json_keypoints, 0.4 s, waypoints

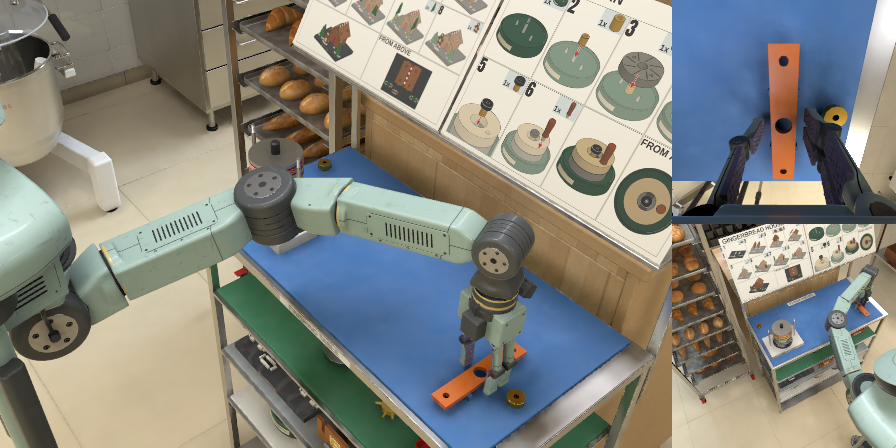R 641 -497 42, 0 0 -100, -21 -98 0, 50. Camera -110 -838 962, 59 50 -63, 65 -76 0
{"arm": {"points": [640.2, -497.3, 161.5, 647.7, -463.1, 41.6, 633.3, -531.5, 41.5]}}

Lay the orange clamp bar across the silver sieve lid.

{"arm": {"points": [640.1, -497.5, 161.5, 643.4, -482.9, 41.6, 637.3, -512.1, 41.5]}}
